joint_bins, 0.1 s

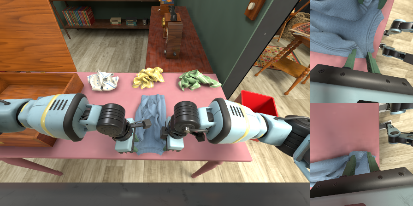R joints 84 30 -82 118 -117 84 -5, 373 -46 23, -1 21 -98, -100 1 1, 32. L joints 99 36 -100 122 68 -70 -1, 368 80 22, 1 -20 -98, -100 1 -1, 30. Torso joints 416. Base. Head 0 52. Camera 184 0 536, 62 0 -79, 0 -100 0

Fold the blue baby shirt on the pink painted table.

127 128 127 128 127 127 128 75 127 128 128 127 127 129 128 69 128 128 128 128 128 128
